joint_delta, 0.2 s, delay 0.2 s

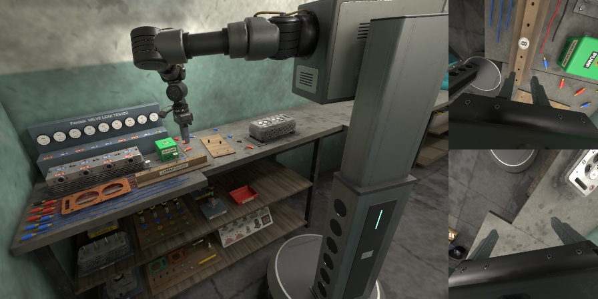R joints 123 35 -127 123 -62 14 -158, 450 -260 1103, 0 0 -100, 48 88 0, 110. L joints 98 83 -121 106 -70 -3 36, 334 565 941, -6 -2 -100, 97 25 -6, 32. Torso joints 838. Base. Camera -598 596 1341, 87 -19 -45, -24 -97 -6

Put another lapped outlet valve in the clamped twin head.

R500500500499500500500500 L492587530359499523282500 B500500500
